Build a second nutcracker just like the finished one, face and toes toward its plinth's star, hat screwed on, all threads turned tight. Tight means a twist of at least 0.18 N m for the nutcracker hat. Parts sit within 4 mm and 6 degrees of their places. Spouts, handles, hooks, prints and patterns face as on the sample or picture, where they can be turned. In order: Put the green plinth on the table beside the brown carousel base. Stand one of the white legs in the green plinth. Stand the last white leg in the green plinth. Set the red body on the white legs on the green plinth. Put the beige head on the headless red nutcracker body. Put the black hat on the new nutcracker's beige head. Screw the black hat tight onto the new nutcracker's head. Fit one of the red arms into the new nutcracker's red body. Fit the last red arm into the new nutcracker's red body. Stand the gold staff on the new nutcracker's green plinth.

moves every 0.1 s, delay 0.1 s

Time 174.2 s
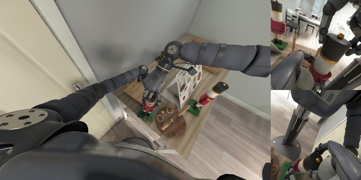C556 R522603312500600500429500429045t515517624i524577625m506577625r489543556l478542551e600540290 L522632313472556422406500534059t516491624i524417625m506417625r490457556l478458551e447605320 E517556

hold
hold
R500500500500514500500
R500500500500534500500e523489481
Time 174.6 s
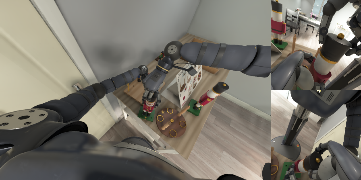C556 R522603312500600500429500430045t515517624i524577625m506577625r489543556l478542551e601540290 L523632313472556422406500534059t516491624i524417625m506417625r490457556l478458551e447605319 E517556

R501500499500531500500
R501500499500514501500
hold
hold
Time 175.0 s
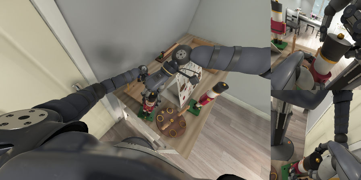C556 R522603312500600500408500460045t515517624i524577625m506577625r489543556l478542551e607537285 L522632313472556422406500534059t516491624i524417625m506417625r490457556l478458551e447605320 E517556

Rt501529492r500501500
hold
R500500499500500500500 Lt501469495
hold
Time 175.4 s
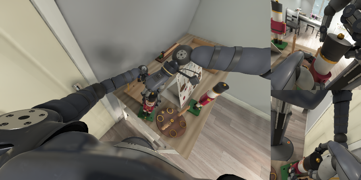C556 R522603312500600500408500460045t515517624i524577625m506577625r490543556l478542551e608537284 L523632313472556422406500534059t516491624i524417625m506417625r490457556l478458551e448605319 E517556

hold
R500500500500520500500e509488489
R501500500500537500500
R501500498500528500500
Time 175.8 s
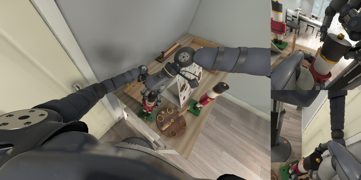C556 R522603312500600500402500479045t514517624i524577625m506577625r490543556l478542551e609535282 L523632313472556422406500534059t516491624i524417625m506417625r490457556l478458551e448605319 E517556

hold
hold
R500500502500500500500
hold
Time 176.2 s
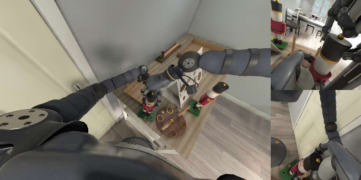C556 R522603312500600500400500495045t514517624i524577625m506577625r490543556l478542551e611530279 L523632313472556422406500534059t516491624i524417625m506417625r490457556l478458551e448605319 E517556

hold
Rt501515498i499492499m500492498
Rt500499500i500499500m500499500
Rt500499500i500501500m500501500
Rt500498500i500503500m500503500
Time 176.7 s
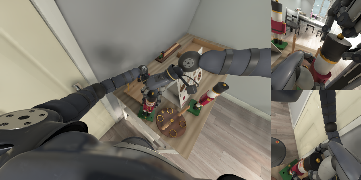C556 R522603312500600500400500495047t514515624i524577625m506577625r490543556l478542551e611530279 L523632313472556422406500534059t516491624i524417625m506417625r490457556l478458551e448605319 E517556

R500500500t500497500i500504500m500504500
Rt500494500i500506500m500506500r500499502l500499501
Rt501496500i500504500m500503500r500500504l501498505
Rt501498500i500501500r500499504l500499504
Rt501501500r501497504l501498504
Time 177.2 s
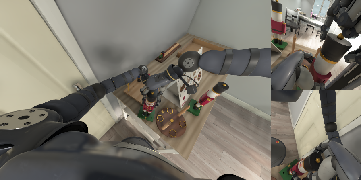C556 R522603312500600500400500495059t514510624i524584625m506583625r490543558l478540552e611530279 L523632313472556422406500534059t515491624i524417625m506417625r490457556l478458551e447605319 E517556

Rr500498504l501499504
R500500500500495500500r500499504l501500504
R500500500500487500500r500501503e497508506
R500500500500474500500r500500502l500500502
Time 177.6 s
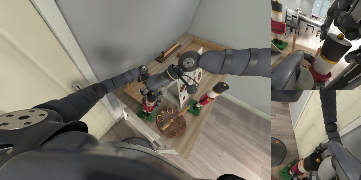C556 R522603312500600500400500492058t515510624i524583625m506583625r490540563l479539558e611531280 L523632313472556422406500534059t515491624i524417625m506417625r490457556l478458551e447605319 E517556

R500500500500460500500r500500502e483522521
R500501500500451500500
R499500500500448500500e465513528
R499500500500448500500
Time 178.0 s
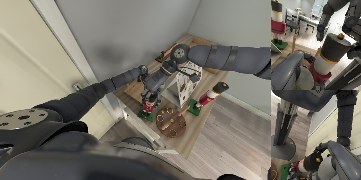C556 R522603312500600500413500450058t515510624i524583625m506583625r490541566l479539560e604539288 L522632313472556422406500534059t515491624i524417625m506417625r490457556l478458551e447605319 E517556

R499500499500448499500e460504523
R500500499500447499500e459501520
R500500500500447499500e461498516
R500500500500455499500t500505500i500495500m500495500
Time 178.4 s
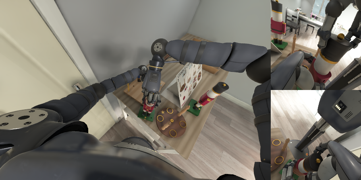C556 R522603312499600500484500401058t515510624i524583625m506583625r490541566l479539560e588542298 L523632313472556422406500534059t515491624i524417625m506417625r490457556l478458551e448605319 E517556

R500500500501468499500
R500500500501481500500t500505500i500495500m500495500e488496503
R501500499500492500500t500499500i500495500m500495500
Rt500499500i500499500m500499500
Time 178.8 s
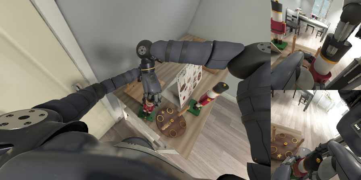C556 R522603312500600500532500405050t515514624i524579625m506579625r490541566l479539560e578541301 L523632313472556422406500534059t515491624i524417625m506417625r490457556l478458551e448605319 E517556

R500500500t500511499i500496500m500496499r500500499l500500499
Rt501524497i499492499m500492498r500500497l501500497
R500500500500509500500t502531493i499487498m500487496
R500500499500526500500r500500497l501501497
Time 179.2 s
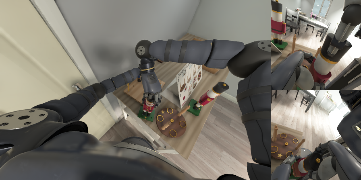C556 R522603312500600500534500406046t515516624i524577625m506577625r490541564l479539558e578541301 L523632313472556422406500534059t515491624i524417625m506417625r490457556l478458551e448605319 E517556

R501500499500538500500t503530493i498484497m500484496r500500497l501500497e524500492
R501500499500541500500t503529493l501500498
R501500499500532500500r500500497l500500498
R500500500500516500500
